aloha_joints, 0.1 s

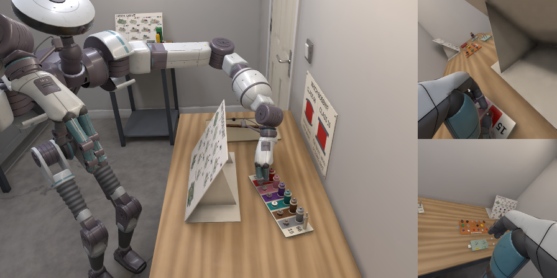R joints 113 60 -44 119 -104 105 -131, 637 -291 1269, 0 0 -100, 100 0 0, 119, tips 21 -14 152, 30 130 154, 6 130 155. L joints 107 66 -96 96 110 -40 -43, 725 326 822, 3 -5 -100, -52 85 -6, 7, tips 24 -38 133, 26 -78 136, 9 -54 92. Torso joints 416. Base. Camera 1231 -547 1643, -56 64 -53, 77 64 -4
[1.859, 1.158, -1.670, 1.682, 1.922, -0.694, -0.750, 0.06, 0.024, -0.038, 0.133, 0.026, -0.078, 0.136, 0.009, -0.054, 0.092, 1.980, 1.044, -0.774, 2.072, -1.822, 1.838, -2.288, 1.00, 0.021, -0.014, 0.152, 0.030, 0.130, 0.154, 0.006, 0.130, 0.155, 0.416, 0.000, 0.000, 0.000]

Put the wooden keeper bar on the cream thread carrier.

[1.886, 1.191, -1.662, 1.711, 1.927, -0.728, -0.740, 0.06, 0.024, -0.038, 0.133, 0.026, -0.078, 0.136, 0.009, -0.054, 0.092, 1.976, 1.046, -0.775, 2.076, -1.823, 1.835, -2.287, 1.00, 0.021, -0.014, 0.152, 0.030, 0.130, 0.154, 0.006, 0.130, 0.155, 0.418, 0.000, 0.000, 0.000]
